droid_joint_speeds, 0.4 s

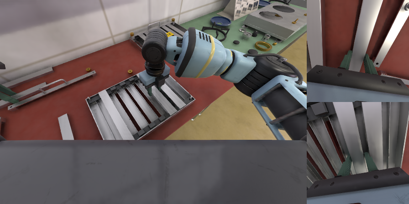R joints 108 14 -80 96 80 -98 45, 472 -4 36, 0 1 -100, 58 -82 -1, 40. L joints 129 80 -110 72 -86 81 -62, 447 655 14, -1 1 -100, -80 -60 0, 36. Torso joints 383. Base. Head 0 60. Camera 189 0 419, 50 0 -87, 0 -100 0

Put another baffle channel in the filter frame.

[0.14, 0.14, 0.10, 0.12, 0.18, -0.11, -0.01, 0.64, 0.22, 0.23, 0.19, 0.48, -0.29, 0.16, 0.36, 0.76, 0.000, 0.000, 0.000, 0.000, 0.00, 0.00]
